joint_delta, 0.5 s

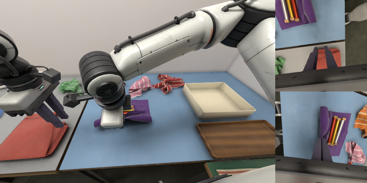R joints 115 13 -101 116 94 -82 23, 382 -17 87, 29 -7 -96, 94 -19 30, 2. L joints 127 43 -119 111 -65 80 -43, 414 194 108, 0 0 -100, -98 20 0, 24. Torso joints 211. Base. Head -15 42. Camera 151 -22 427, 72 -19 -67, -26 -97 0

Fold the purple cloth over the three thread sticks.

R495441471584420509654502 B500500500 E500500
